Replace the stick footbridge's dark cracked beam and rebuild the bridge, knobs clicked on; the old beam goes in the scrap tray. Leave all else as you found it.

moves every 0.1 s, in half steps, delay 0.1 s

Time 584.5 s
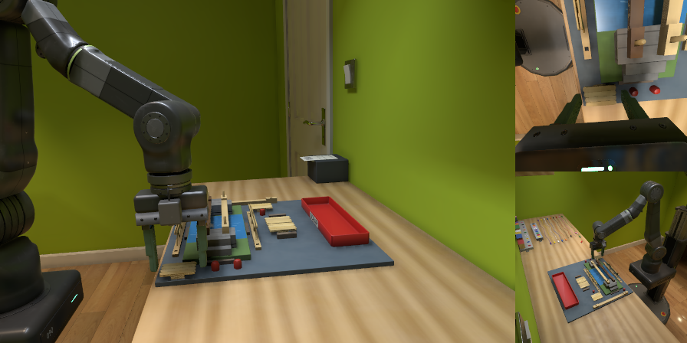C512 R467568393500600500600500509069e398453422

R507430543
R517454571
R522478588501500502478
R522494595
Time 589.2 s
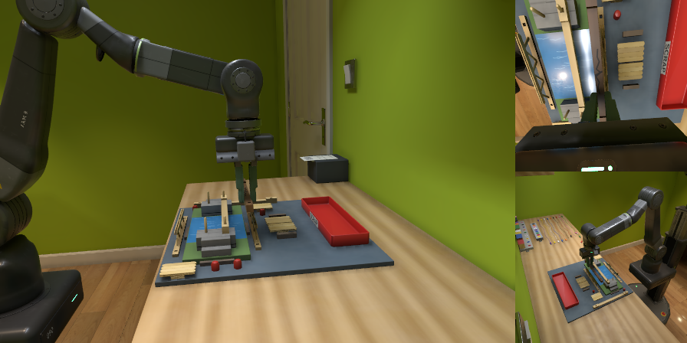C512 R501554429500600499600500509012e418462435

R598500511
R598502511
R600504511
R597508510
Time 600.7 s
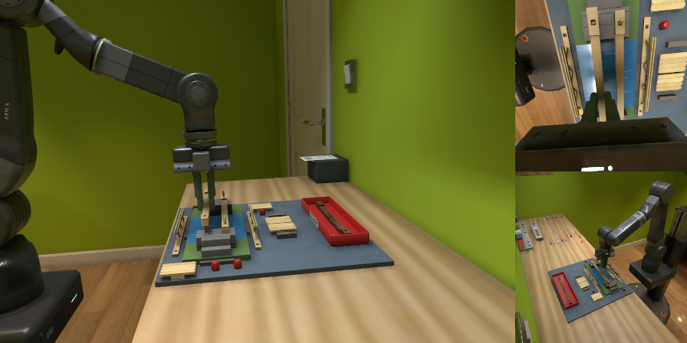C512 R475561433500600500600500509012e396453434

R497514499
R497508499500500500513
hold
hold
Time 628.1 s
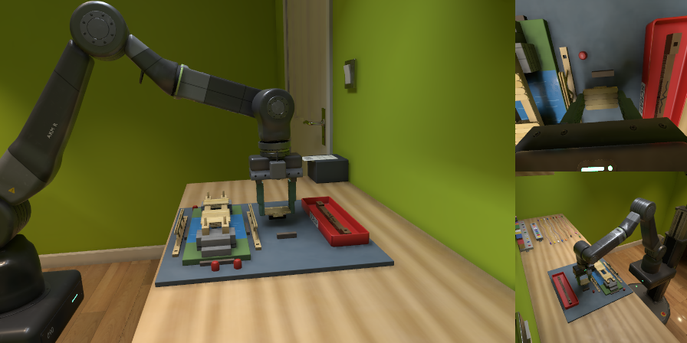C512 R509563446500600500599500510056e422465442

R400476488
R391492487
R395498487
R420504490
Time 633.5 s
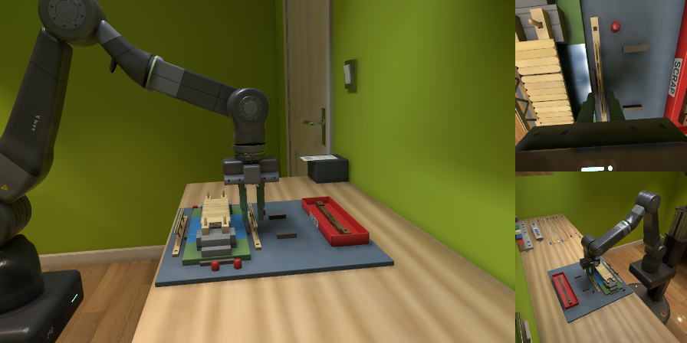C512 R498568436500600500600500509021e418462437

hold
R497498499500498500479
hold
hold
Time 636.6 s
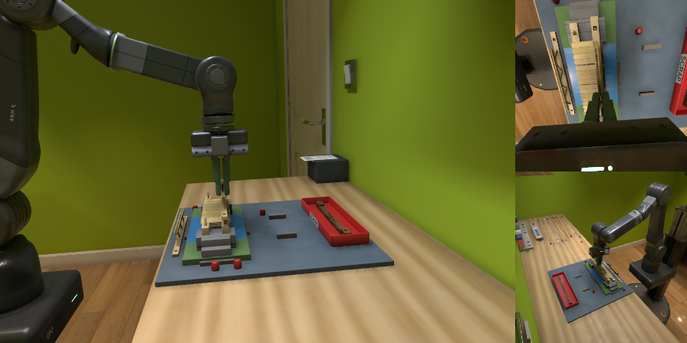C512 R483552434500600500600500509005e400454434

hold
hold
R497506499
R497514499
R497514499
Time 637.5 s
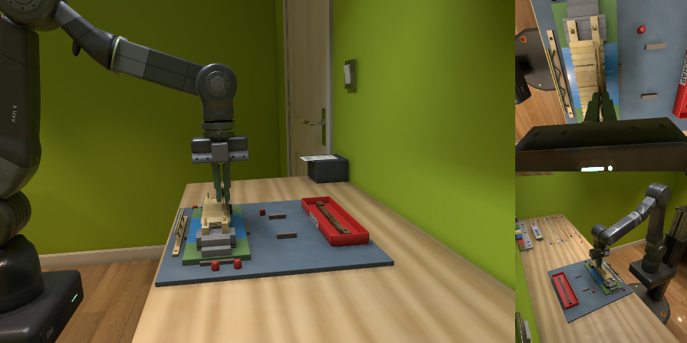C512 R483555434500600500600500509008e401454435

hold
hold
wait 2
R499482498
R493466499
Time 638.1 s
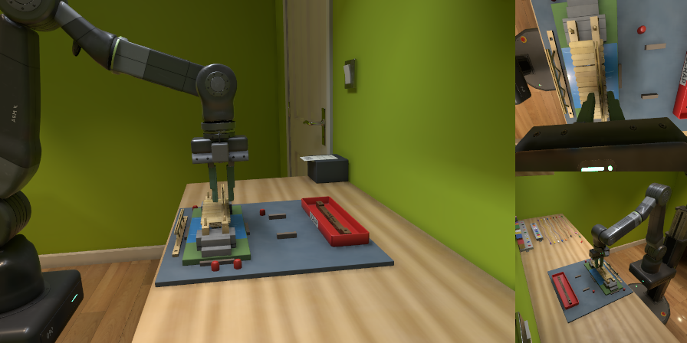C512 R483554434500600500600500509021e401454435

R466460497
R437464494
R414480490
R407504489
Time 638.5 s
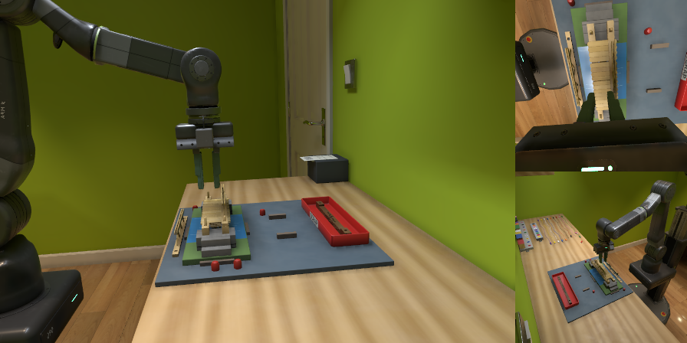C512 R472547433500600500600500509021e387451432

R425538492
R450564495500498500500
R476564499
R494544500500500500500
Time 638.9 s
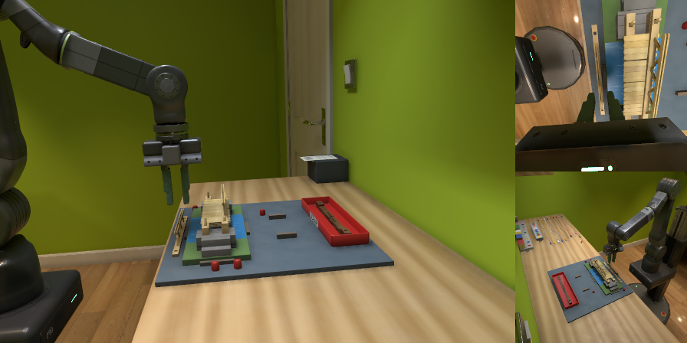C512 R460558432500600500599500510021e382450431

R500522500
hold
hold
hold
R498510501
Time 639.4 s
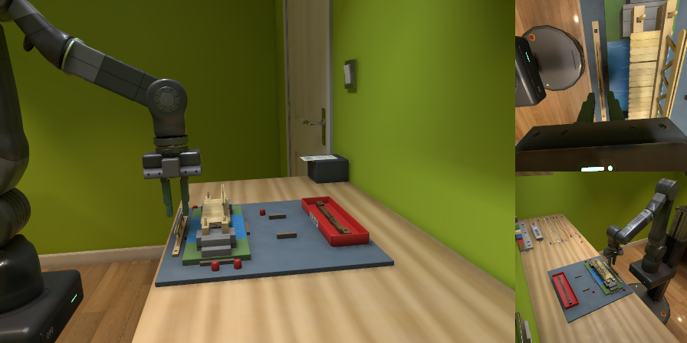C512 R460561432500600500600500510021e384450432

R498522501
R500526500
R499524498
R497520499
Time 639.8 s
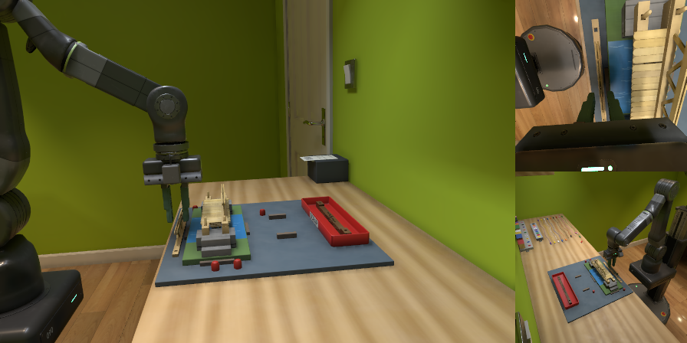C512 R460566432500600500600500510021e387451432

R498512501
hold
R500500500
R500500500500500500479
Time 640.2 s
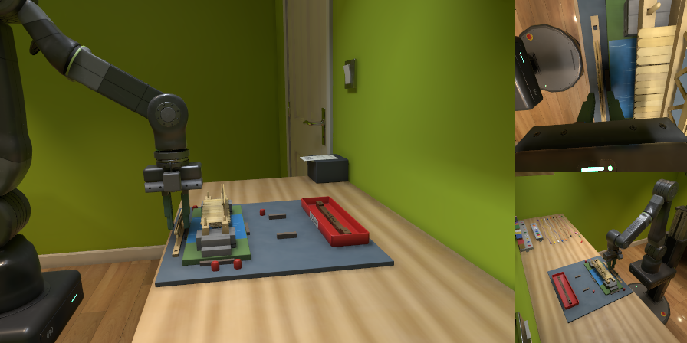C512 R460568432500600500600500510021e388451433

hold
hold
hold
hold
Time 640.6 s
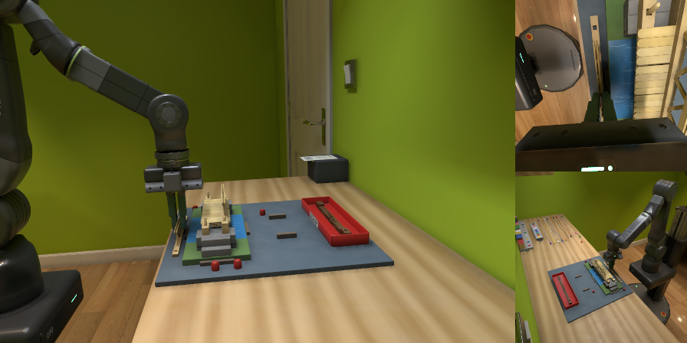C512 R460568432500600500600500510005e388451433

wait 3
R497484499
R500462500
R507436501
R518418501
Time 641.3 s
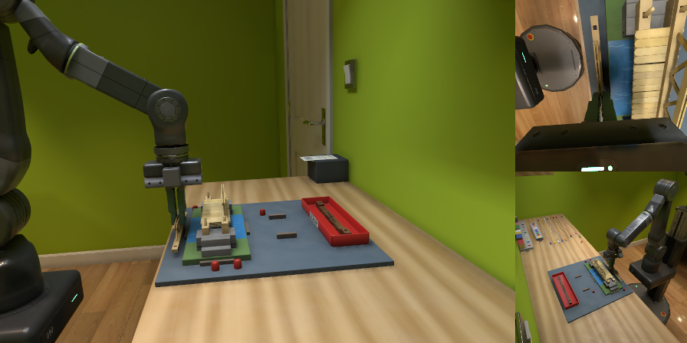C512 R460563432500600500600500510005e384450432

R543430504
R563454506
R561482505
R543500504
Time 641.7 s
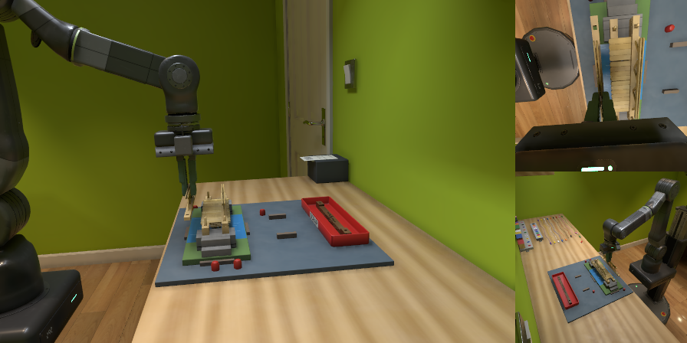C512 R470550433500600500600500510005e388451432

R520504502
hold
hold
hold
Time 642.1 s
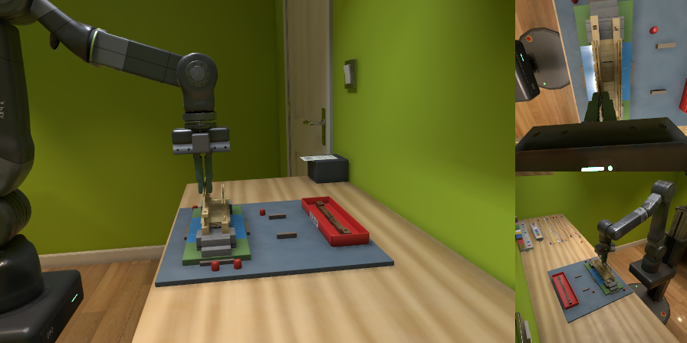C512 R475550433500600500600500510005e391451433

hold
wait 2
R499502498
R499504498
R498504501
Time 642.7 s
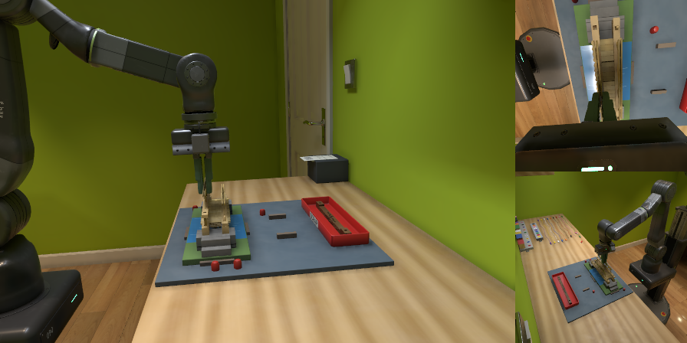C512 R475551433500600500600500510005e391451433

R498506501
R498508501
R499508498
hold
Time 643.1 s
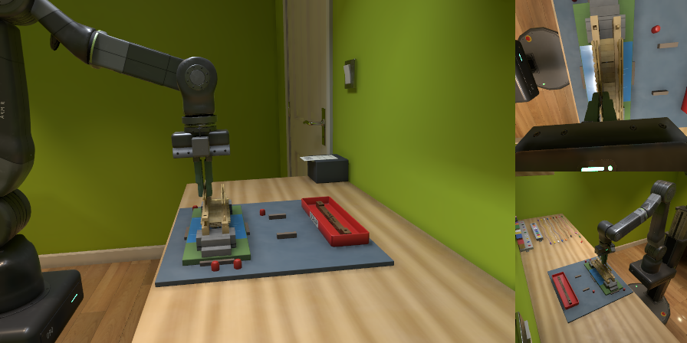C512 R475552433500600500600500510005e392452433

hold
R498498501
hold
R498500501
R498508501
R497514499
R499512498
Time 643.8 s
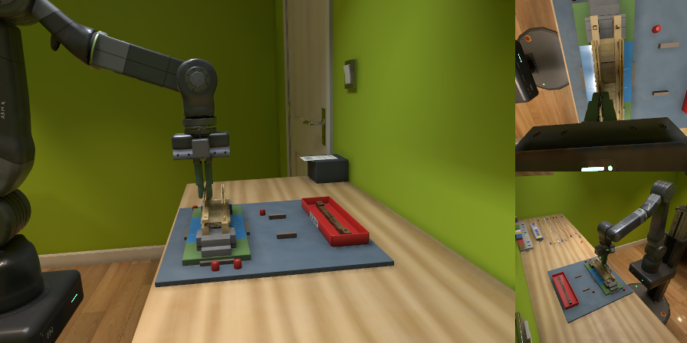C512 R474554433500600500600500510005e393452433

R500506500499500503516
R498502501
R498500501500500500500
hold
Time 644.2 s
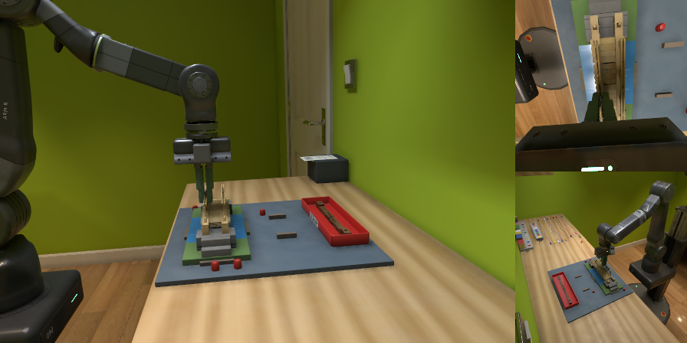C512 R474555433499600500600501510008e394452433

hold
hold
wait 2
R498484501
R497468508500500500504
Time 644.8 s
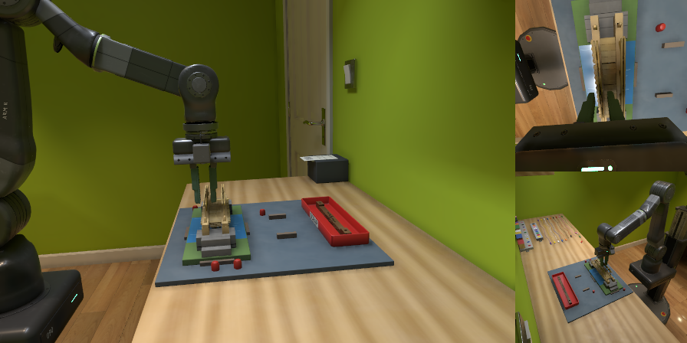C512 R474555433499600500600501510021e393452433

R487464536
R476472568
R470484590
R468494595
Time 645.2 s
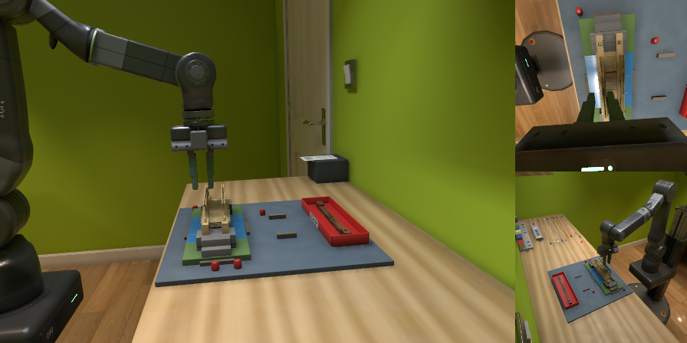C512 R471548444499600500600501510025e388451435

R468504595502500499500
R468510595
R469520593
R471532588
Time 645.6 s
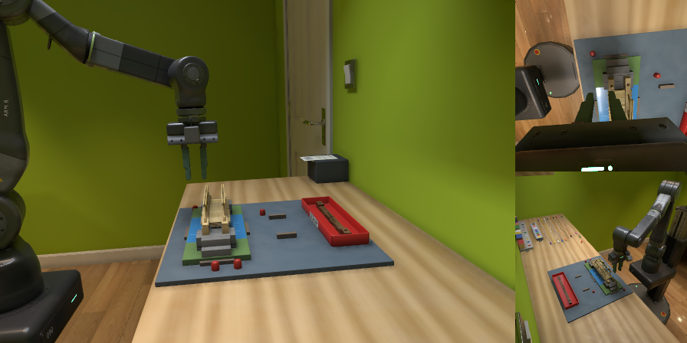C512 R464550465500600500600500510025e386451440

R479556563
R487574536
R495566515
R499544503
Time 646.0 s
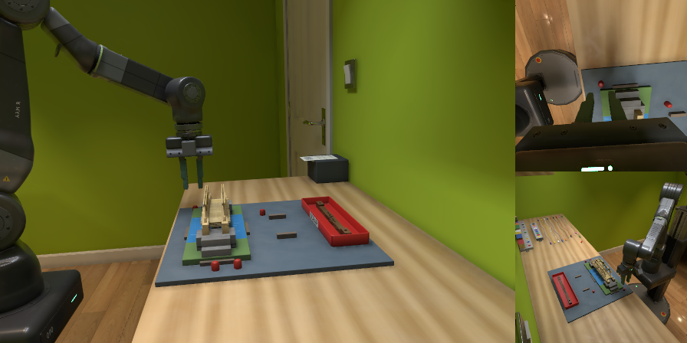C512 R461561477500600500600500510025e390452445

R499520498
hold
R499498498499500498500
hold
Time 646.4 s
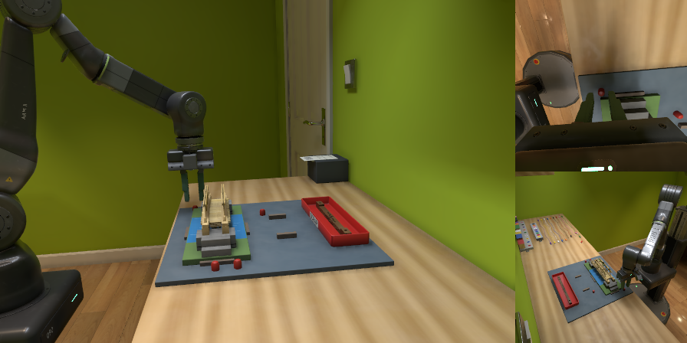C512 R461567477500600500600500510025e392453447

hold
hold
hold
R499500498
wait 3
R499510498
R500520496
